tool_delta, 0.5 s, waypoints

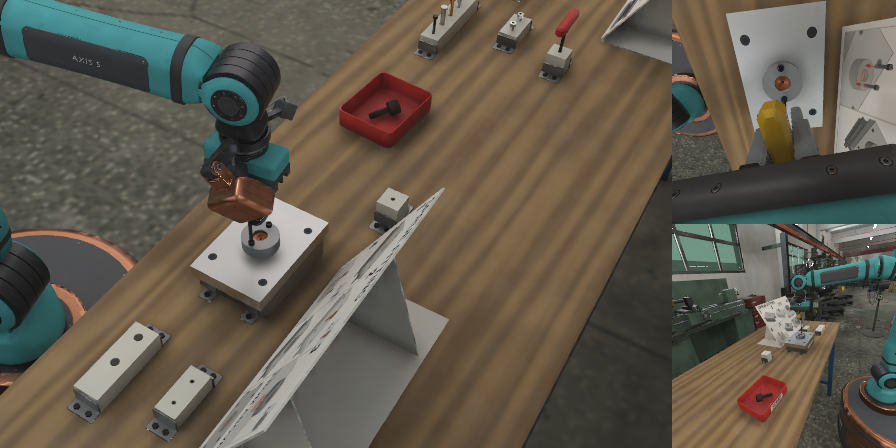R -109 883 852, 0 100 0, 91 0 -42, 17. Camera 1041, 1 73 68, 100 -2 0

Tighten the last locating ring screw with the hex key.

R498496500499500361484
